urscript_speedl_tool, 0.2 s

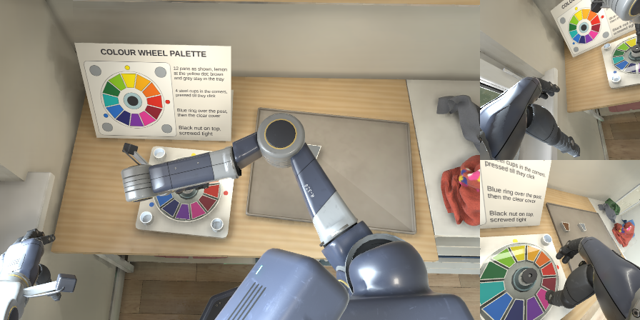R -129 953 371, -1 100 1, 78 0 62, 60, tips 15 9 124, 24 84 125, 6 84 125, -10 40 65, -22 40 58. L -377 796 130, 0 100 0, 33 0 -94, 96, tips 15 12 123, 21 -106 124, 4 -106 125, -13 -107 122, -28 -104 102. Base. Camera 1847, 0 91 41, 100 0 0

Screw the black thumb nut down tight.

speedl(in_tool([-0.133, 0.030, -0.125, 0.01, -0.04, -1.17]), a=5) # right
rq_move(95) # right
set_thumb([0.000, 0.000, 0.000]) # right
set_index([0.000, 0.000, 0.000]) # right
set_middle([0.000, 0.000, 0.000]) # right
set_ring([0.000, 0.000, 0.000]) # right
set_little([0.000, 0.000, 0.000]) # right
speedl(in_tool([0.000, 0.000, 0.000, 0.00, 0.00, 0.00]), a=5) # left
rq_move(0) # left
set_thumb([0.000, 0.000, 0.000]) # left
set_index([0.000, 0.000, 0.000]) # left
set_middle([0.000, 0.000, 0.000]) # left
set_ring([0.000, 0.000, 0.000]) # left
set_little([0.000, 0.000, 0.000]) # left
set_base([0.000, 0.000, 0.00])
